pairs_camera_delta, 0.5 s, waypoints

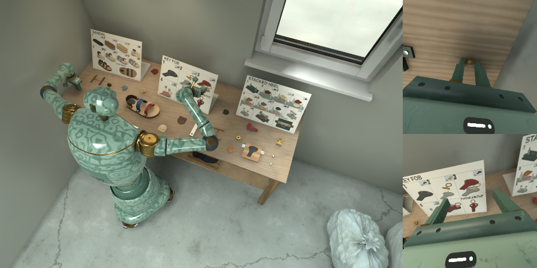R -25 -288 1596, 32 -38 87, 92 33 -20, 99. L -937 -349 1998, 0 50 86, -90 -38 22, 24. Base. Camera 1589, -1 -48 -88

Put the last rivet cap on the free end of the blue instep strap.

R: position x=+0 y=+1 z=+0 | L: position x=+0 y=+0 z=-1 rotation rx=+0.2 ry=-0.1 rz=+0.1 grip=-24 | base forward=+0 left=+0 turn_left=+0.0
